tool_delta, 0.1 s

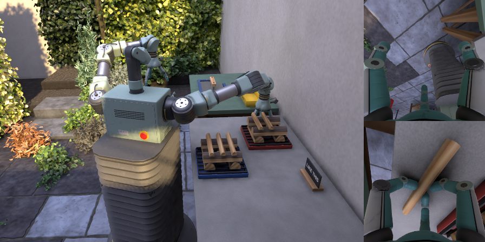R 457 776 1469, 0 100 1, -17 0 -99, 24, tips 0 -23 131, 15 11 130, -15 11 131. L -197 560 1678, 0 100 0, 100 0 -5, 142, tips 0 82 147, 71 -41 147, -71 -41 147. Base. Camera 1624, -2 46 89, 100 4 0

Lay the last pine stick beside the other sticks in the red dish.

R502502488499500500483t500505499i497496498m504495498 L500501500 B500500500
